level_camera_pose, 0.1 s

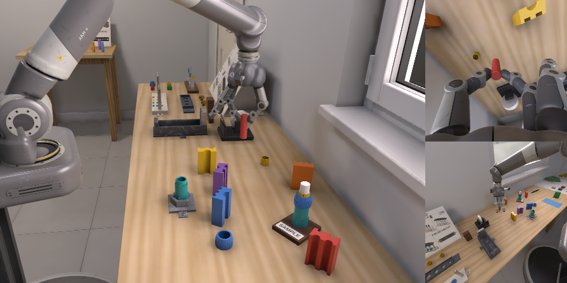R 110 397 1077, 0 100 1, -92 0 39, 16, tips 0 -21 175, 30 102 174, 0 18 178, -30 97 175. Base. Camera 557, 1 41 91, 100 -2 0
R528599519500600501408500539016t500500500i500500500m500500500r500500500 B500500500

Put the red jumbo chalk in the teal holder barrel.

R519595507500600500411500545001t500512496i500506496m500482493r500498501
